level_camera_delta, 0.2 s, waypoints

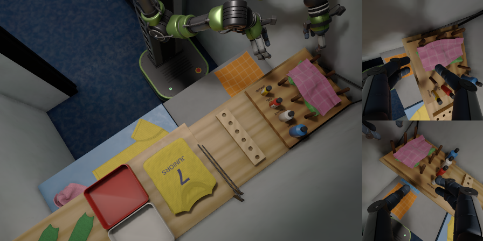R 318 856 437, 60 69 -41, -27 -30 -91, 50, tips 0 -34 145, 12 33 147, -12 33 147. L 501 855 470, 34 93 -13, 21 -21 -95, 50, tips 0 34 146, 12 -33 147, -12 -33 147. Base. Camera 1376, 0 98 19, 100 0 0

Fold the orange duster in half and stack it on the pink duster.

R484521507485491503499t500500500i500500500m500500500 L481521527496492500500t500500500i500500500m500500500 B500500500
